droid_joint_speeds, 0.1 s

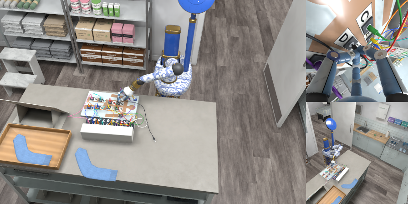R joints -21 54 -75 131 129 28 -82, 405 -380 57, 32 -67 -67, 29 -60 74, 0, tips 0 -1 141, 10 2 145, -10 3 145. Torso joints 488. Base. Camera 1854 46 1796, -64 -6 -76, -12 99 1

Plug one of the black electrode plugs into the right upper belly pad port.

[0.00, 0.07, 0.02, 0.01, 0.07, 0.04, -0.01, 0.77, 0.000, 0.000, 0.000, 0.000, 0.000, 0.000, 0.000, 0.000, 0.000, -0.001, 0.000, 0.000, 0.00]
